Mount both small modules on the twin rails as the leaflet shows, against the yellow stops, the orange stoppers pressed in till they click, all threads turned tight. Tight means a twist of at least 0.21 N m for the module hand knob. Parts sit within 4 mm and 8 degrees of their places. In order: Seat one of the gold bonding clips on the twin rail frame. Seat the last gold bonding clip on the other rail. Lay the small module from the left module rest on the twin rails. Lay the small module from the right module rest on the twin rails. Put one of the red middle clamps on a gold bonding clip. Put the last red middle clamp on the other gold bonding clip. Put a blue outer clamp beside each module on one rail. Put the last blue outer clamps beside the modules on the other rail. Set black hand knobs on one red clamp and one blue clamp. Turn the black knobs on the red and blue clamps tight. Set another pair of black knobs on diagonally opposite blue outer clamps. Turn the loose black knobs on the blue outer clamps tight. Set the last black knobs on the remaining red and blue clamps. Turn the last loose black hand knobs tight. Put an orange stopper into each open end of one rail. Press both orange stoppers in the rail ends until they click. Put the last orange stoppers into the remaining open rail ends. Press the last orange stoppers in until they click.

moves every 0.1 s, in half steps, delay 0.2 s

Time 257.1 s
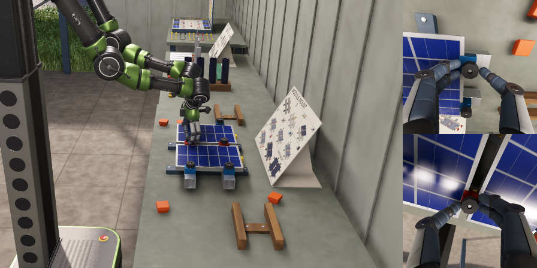C525 R493689653501600500564500423032t500475645i512524646m488524646e426602623 L492689706501600500478500597034t500526646i512475647m488475647e417606710

R496496500499358502500 L496496500499356502500
R496494500499356502500 L496496500499356502500
R494494499499356502500 L496496500499356502500
R494494499500356500500 L496496500499358502500
R494496499498356499500 L496496500499358502500
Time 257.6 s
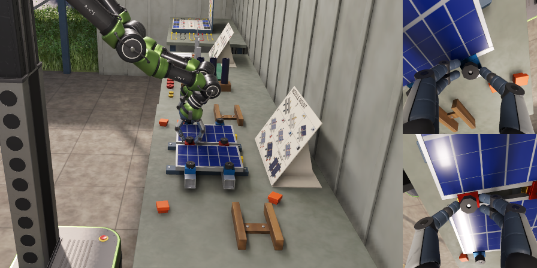C525 R494689653501600501600499506034t500474645i512525646m488525646e438591631 L492689706501600500408501539034t500526646i512475647m488475647e428599712

R495496497498358499500 L496498500500356500500
R495496497498358499500 L497498498500356500500
R498496496498358499500 L497498498498356499500
R498498496498356499500 L498496496498356499500
R499498497498356499500 L497498498498356499500
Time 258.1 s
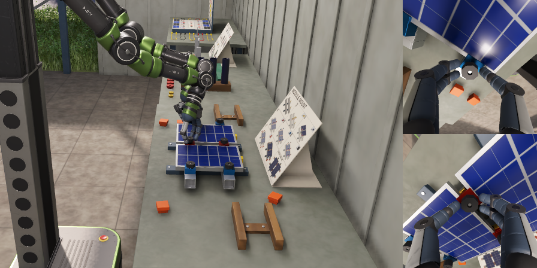C525 R494689653500600501535499594034t500474645i512525646m488525646e425600635 L492689706500600501427501432034t500526646i512475647m488475647e421604721

R498498496498356499500 L498498499498356499500
R498498499499356497500 L498498499498356499500
R498498499499358497500 L499498497498358499500
R498498499499378497500 L499498497499378497500
R501498498499404497500 L499498497499404497500
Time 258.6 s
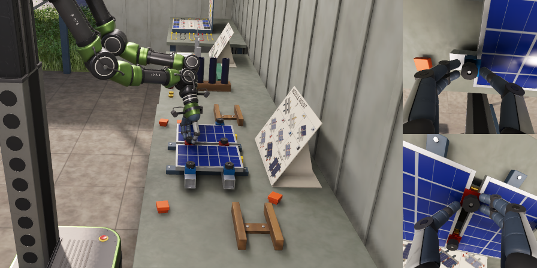C525 R494689653499600501444499583034t500474645i512525646m488525646e410610630 L492689706499600501513501401034t500526646i512475647m488475647e406612722

R501498498501440498500 L501498498499440497500
R501498498501470498500
hold
R497500501
L497498501
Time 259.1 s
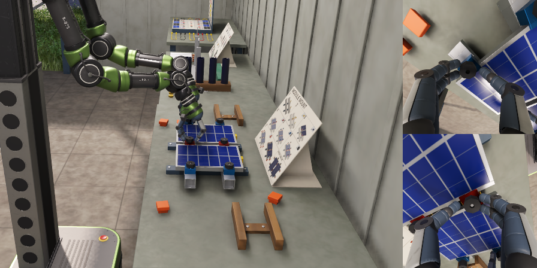C525 R494689653500600500405500532034t500474645i512525646m488525646e400614624 L492689706500600500571500429034t500526646i512475647m488475647e395615721

hold
hold
Rt500501500i500499500m500498500 Lt500497500i500503500m500503500
R498498499500504500500t500509500i500496500m500496500 L497498501500504500500t500495500i500505500m500506500
R498498499500508500500 L497498501500508500500t500495500i500505500
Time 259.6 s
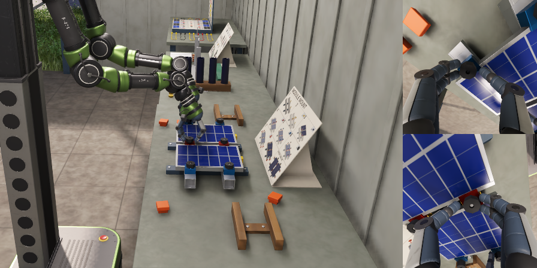C525 R494689653500600500405500531034t500474645i512525646m488525646e400614623 L492689706500600500571500429034t500526646i512475647m488475647e395615721

R498498499500516500500t500504500i500496500m500496500 L497498501500516500500t500495500i500506500m500506500
R497498498500538500500t500499500i500496500m500501500 L498498499500538500500t500495500i500500499m500501500
R497498498500562500500t500504498i500497499m500496499 L497498498500562500500t500494498i500505498m500505498
R497498498500594500500t500514495i500492498m500490497 L497500498500594500500t500486494i500512496m500512496
R498498499500618500500t500521491i500486495m500483494 L498500499500620500500t500479489i500519493m500518492
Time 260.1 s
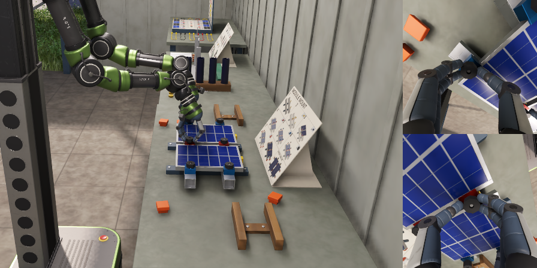C525 R494689653500600500410500544026t500479645i512521646m488523647e401614624 L492688706500600500560500420024t500520646i512479647m488479647e396615722

R497498501500634500500t500521491i500485495m500482494 L498498499500636500500t500479490m500518493
R497498501500642500500t500520491i500485494m500481493 L497496501500642500500t500479490i500518493m500518493
R499496502499644502500 L497496501499642502500t500479491i500518494
R499496502499644502500 L497496501499642502500
R499496502499642502500 L499496502499642502500
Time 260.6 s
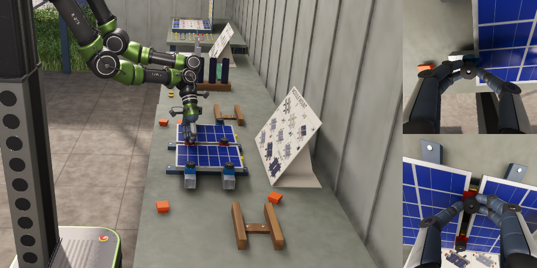C525 R493689652500600501477499597021t500482644i512519645m488522646e413608631 L491689706501600501476501403020t500519644i512481646m488481646e410610722

R500496500499642502500 L499496502499642502500
R500496500499642502500 L500496500501642503500
R500496500499644502500 L500496500502642501500
R502496501500644500500 L500496500502644501500
R501496498502644501500 L499496502502644501500
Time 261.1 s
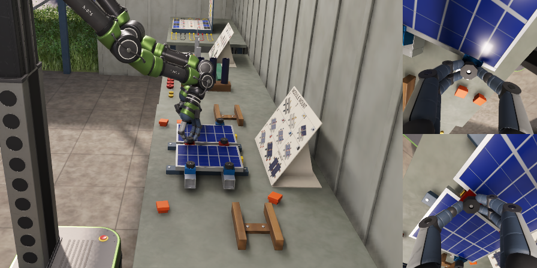C525 R493689653500600500579500562021t500482644i512518645m488521646e435592636 L491689706501600499402500481020t500519644i512481646m488482646e429599717

R501496498503644499500 L500496500503644499500
R501496498503644499500 L500496500503644499500
R501496498503644499500 L500496500503644499500
R501496498503644499500 L500496500503644499500
R501496498503644499500 L500496500503644499500
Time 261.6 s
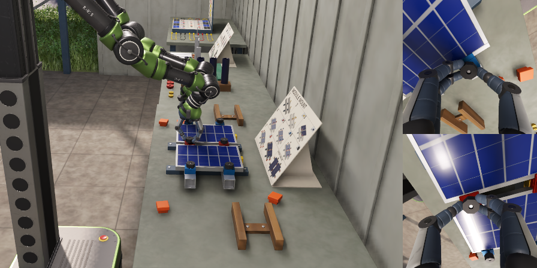C525 R493689654500600499596499473021t500481644i512518645m488521646e435594629 L491689707500600499426501568020t500519644i512481646m488482646e426600712

R501496498503644499500 L501496498502644497500
R502496497503644499500 L501496498502644497500
R500496496502644497500 L501496498502644497500
R500496496502644497500 L501496498502644497500
R499496497502644497500 L499494497502642497500
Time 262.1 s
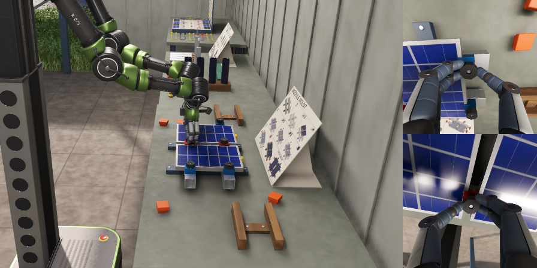C525 R493689654499600499515499401021t500481644i512518645m488521646e415609620 L492689707499600499531501595020t500519644i512481646m488482646e406611713

R499496497502638497500t500521491i500487496m500483494 L499494497500638496500
R499494497502632497500 L499494497500632496500
R499494497500614496500 L499494497499614495500
R499494497500592496500 L499494497499592495500
R498494499500562496500 L501494498499560495500
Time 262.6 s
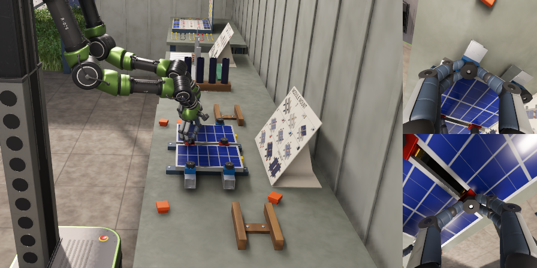C525 R494689653498600500427499432021t500482644i512518646m488521646e400615619 L492689706498600501596502527020t500519644i512481646m488482646e392616718

L501494498499532497500
Lt500480491i500517494m500517494
Lt500486495i500512496m500512496
hold
Lt500484494i500514495m500514495
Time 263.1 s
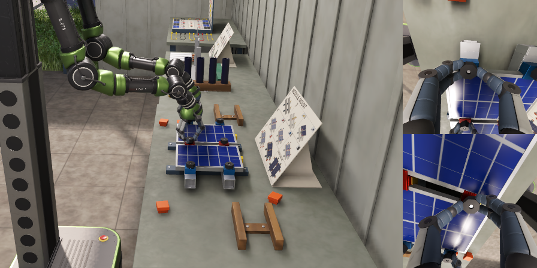C525 R494689653500600500411500454021t500482644i512518646m488521646e397615619 L492689706499600501600501501020t500519644i512481646m488481646e390616719

Rt500514495i500491497m500488496 Lt500489496i500510497m500510497
R498496499500498500500t500503499i500498499m500497499 L498494499499498497500t500497499i500502499m500502499
R497496501500488500500t500499500i500501500m500501500 L498494499499488497500t500501500i500499500m500499500
R497496501500464500500t500498500i500502500m500502500 L498496499500462500500t500502500i500498500m500498500
R497496501500434500500t500497500i500503500m500503500 L497498501500434500500t500503500i500497500m500497500
R496498500500404500500 L497498501500404500500t500504500i500497500m500497500
R498500499500384500500m500501500 L497500501500384500500i500497500
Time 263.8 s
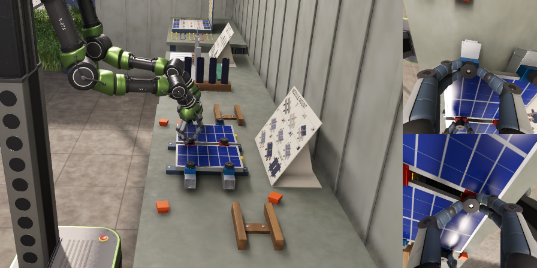C525 R494689653500600500420499440027t500478645i512521646m488523646e398615619 L492688706500600500598500518026t500522645i512478647m488478647e391616718

R497498501503368499500t500500499 L499498502500368500500i500498500
R499498502503360499500 L500498500501360498500
R499496502503356499500 L500498500503356499500t500501500m500499500
R497498501502354501500 L497498501503354499500
R496496500502354501500 L497496501502354501500t500501501m500499500
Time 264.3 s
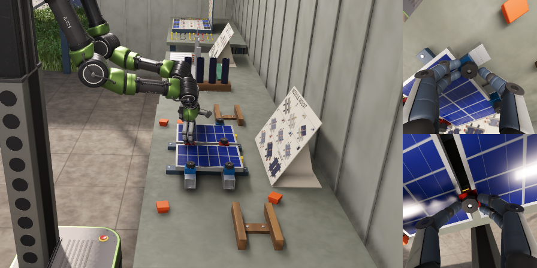C525 R493689653500600499490499400030t500477644i512522646m488525646e408612619 L492689706500600499553501585032t500525645i512475647m488476647e399614715

R496496500502354501500 L495496501500354500500t500501501
R496496500500354500500 L496496500499354502500m500499500
R496496500499354502500t500501500 L493498500499354502500t500501500
R495496497499356502500 L496496500499354502500
R497494498499356502500 L496496500501356503500
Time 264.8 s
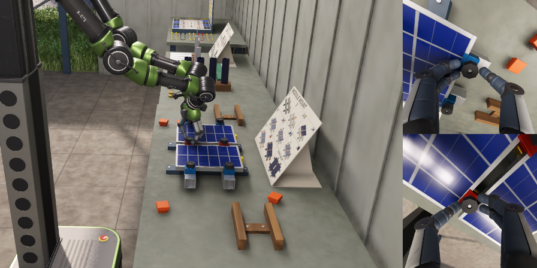C525 R493689653501600500588499453030t500476644i512522646m488525646e431598626 L492689706501600500443501582034t500526646i512475647m488475647e422603710

R495494497499354502500t500502500 L496496500499356502500
R497494498500354500500 L496496500499354502500
R496496500500354500500 L496498500499354502500
R496496500498354499500t500502500 L496498500499354502500
R497496498498354499500 L497498498500354500500
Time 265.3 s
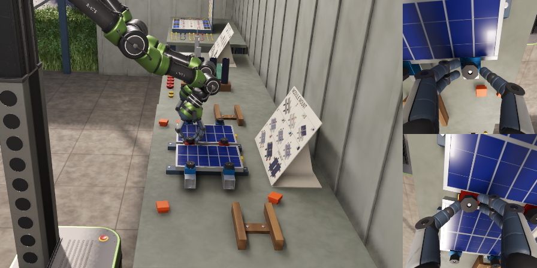C525 R494689653500600501584499554030t500476644i512522646m488525646e437591635 L492689706501600500400501490035t500527646i512475647m488475647e429598716

R497496498498354499500t500503500 L497496498498354499500
R498498496498356499500 L497496498498354499500
R498498496498360499500 L497498498498360499500
R498496496498380499500t500502499 L498498496497382501500
R498496496498408499500t500501499 L499498497497410501500
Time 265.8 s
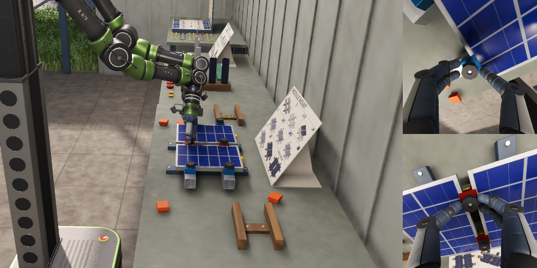C525 R494689653500600501495499600028t500478645i512522646m488525646e419604634 L492689706500600501460501408035t500527646i512475647m488475647e415607722

R498498499498446499500t500499500 L499498497498446499500
hold
R498500499501492498500
R498498499501498498500t500498500i500501500 L498498499500498500500
hold
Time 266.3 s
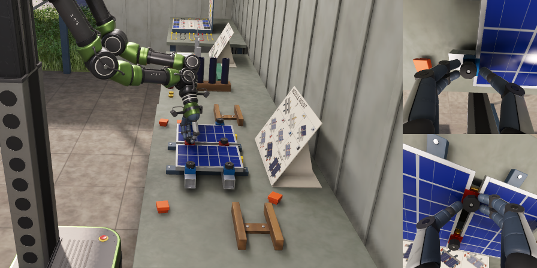C525 R494689653500600500455500589029t500478644i512523646m488525646e412609631 L492689706500600500500500400035t500527646i512475647m488475647e408611723

hold
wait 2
R498500499500502500500t500502501i500497500m500497500 L497498501501502498500t500495500i500505500m500505500
R498500499500506500500i500496500m500496500 L499498502501504498500m500506500
R498500499500510500500t500503501m500496500 L497498501501510498500t500495500i500505500
R498498499500518500500t500504500i500501500m500496500 L498498499500518500500t500495500i500506500m500506500
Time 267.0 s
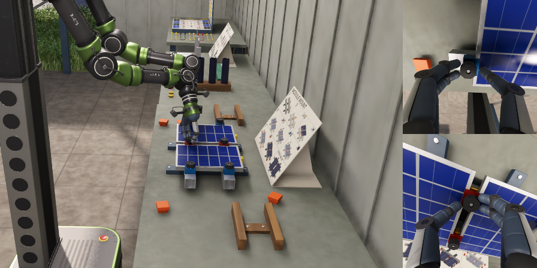C525 R494688653500600500455500589030t500476644i512523646m488524646e411609630 L492688706500600500500500400034t500526646i512475647m488475647e408611722

R498498499500538500500t500504500m500501500 L498498499500538500500t500499500i500501500m500502500
R497498498500562500500t500505498i500496499m500496499 L498498499500562500500t500489496i500508497m500509497
R497500498500594500500t500518492i500484495m500486495 L498500499500594500500t500480491i500514494m500516493
R496500500500620500500t500528485i500474490m500476490 L498500499500620500500t500475488i500519492m500521491
R497498501500636500500t500531482i500472488m500475489 L497498501502636501500t500474487i500519492m500522491
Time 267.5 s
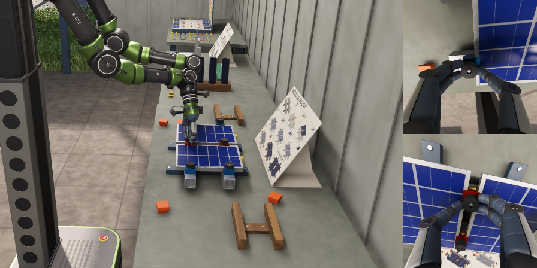C525 R494689653500600500473500596025t500480645i512523646m488522646e415607632 L491688706500600500481500402024t500521646i512481647m488480647e411610722

R497496501499642502500 L497496501502642501500t500472485i500522491m500524490
R497496501501642503500t500530483 L499496502501642503500t500469483i500524489m500526488
R497496501501644503500 L499496502501644503500m500527488
R499496502500644500500 L499496502501644503500
R499496502500644500500 L499496502502644501500
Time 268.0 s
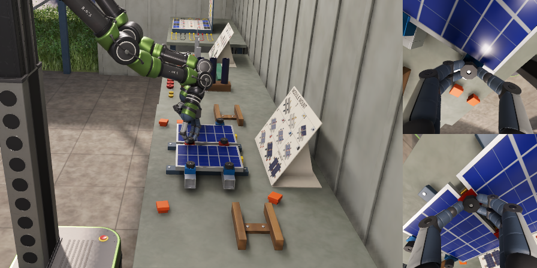C525 R493689653500600500562499578020t500482644i512520646m488518645e432594636 L491689706501600500409501458020t500519644i512483646m488481646e426601719

R499496502500644500500 L501496503502644501500
R500496500502644501500 L502496501502644501500
R502496501502644501500 L502496501503644499500
R502496501503646499500 L502496501503644499500
R502496501503646499500 L502496501503646499500
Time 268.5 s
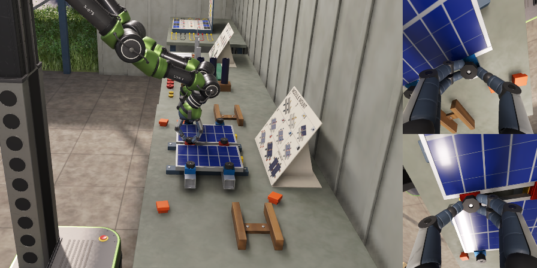C525 R493689653500600499597500476020t500482644i512519645m488518645e434596628 L491689707500600499424501565020t500519644i512483646m488481646e424601711

R502494501503642499500 L502494501503642499500
R503494499503620499500 L502494501503620499500t500472485i500522490m500525489
R503494499503592499500 L502494501504592498500t500471485i500523490
R503494499501556498500 L502494501502554497500t500470483i500524489m500526488
L500494500501526498500
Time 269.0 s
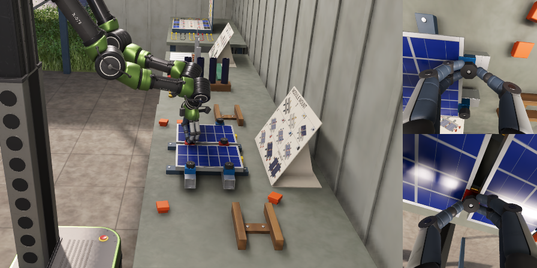C525 R493689654499600500534500406020t500482644i512519646m488518645e417608620 L492689707499600500512501599020t500519644i512482646m488481646e408610712

R501494498
L500494500501504498500
hold
hold
hold
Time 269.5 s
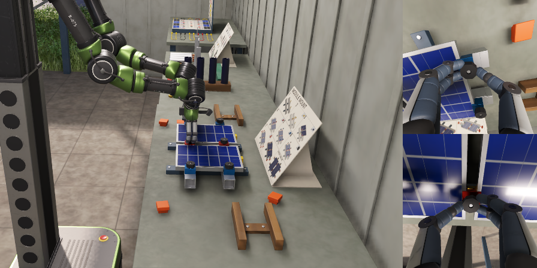C525 R493689654499600500518500402020t500482644i512519646m488518645e415609620 L492689707500600500528500596020t500519644i512482646m488481646e406611712

Rt500516493i500486495m500488496 Lt500484493i500513495m500514495
Rt500499500i500499500m500499500 Lt500499500i500501500m500501500
Rt500499500i500501500m500501500 Lt500501500i500499500m500499500
R501496498501502498500t500498500i500503500m500503500 L500496500t500502500i500498500m500498500
Rt500498500i500504500m500504500 Lt500503500i500497500m500497500
Rt500493500i500508500m500509500 Lt500508500i500492500m500492500
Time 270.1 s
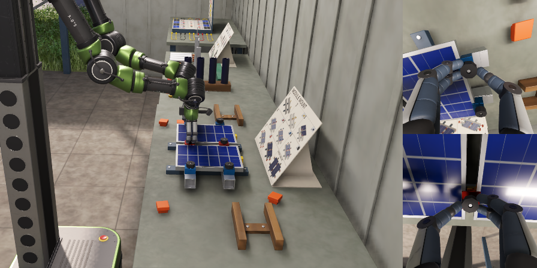C525 R493689653499600500517500402024t500479644i512521646m488519646e415609620 L492689707500600500529499596024t500521645i512480646m488479647e405611712

Rt500481500i500516500m500518500 Lt500518501i500481500m500483500
Rt500474501i500523501m500524501 Lt500524501i500475500m500477500
Rt500480501 Li500480500
Rt500490500 Li500489500
Rt500497500
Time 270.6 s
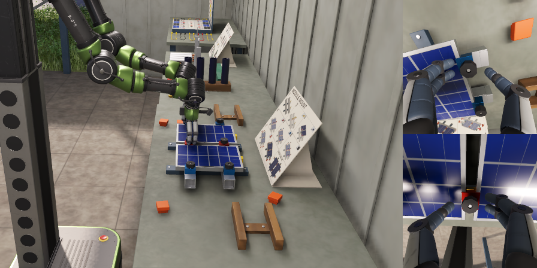C525 R494689653500600500517500401070t500455646i512542647m488542647e415609620 L492689707500600501529499596069t500543646i512457647m488458647e406611712

Lt500502500
hold
R497498501
R497484501 L498484499
R497458501 L498458499
R497434501 L498434499
R497422501 L497420501
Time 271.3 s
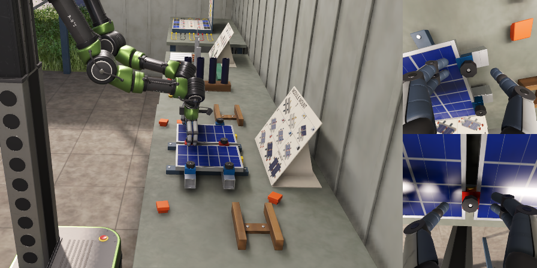C525 R493686653500600500517500401078t500452645i512547647m488547647e414609620 L492686707500600501529499596077t500548646i512453647m488454647e405612713

R498432499 L497432501
R498458499 L497458501
R498482499
hold
L498498499
